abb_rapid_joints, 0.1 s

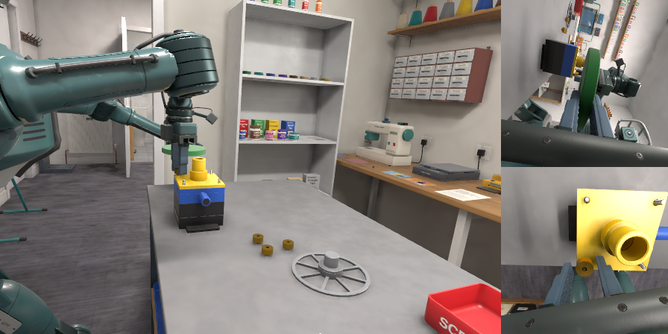R joints 104 4 -98 85 -75 85 73, 424 59 129, 0 -1 -100, 11 -99 1, 35. L joints 85 48 -120 44 16 106 154, 504 303 140, -15 -99 1, 1 1 100, 16. Torso joints 366. Base. Camera 203 -714 323, 48 85 -22, 88 -48 6
T_ROB_R: MoveAbsJ [103.7,4.0,-98.0,85.3,-75.5,84.7,73.0], vmax, fine, tool0;
T_ROB_R: g_MoveTo 35.1;
T_ROB_L: MoveAbsJ [84.8,48.5,-120.0,44.2,16.1,105.6,154.2], vmax, fine, tool0;
T_ROB_L: g_MoveTo 15.8;
Set_torso [365.5];
Set_base [0.0,0.0,0.0];

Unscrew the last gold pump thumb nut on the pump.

T_ROB_R: MoveAbsJ [105.2,3.9,-99.8,85.3,-73.7,83.1,101.5], vmax, fine, tool0;
T_ROB_L: MoveAbsJ [84.8,48.5,-120.0,44.3,16.1,105.5,154.3], vmax, fine, tool0;
T_ROB_L: g_MoveTo 13.5;
Set_base [-0.1,-0.1,0.0];
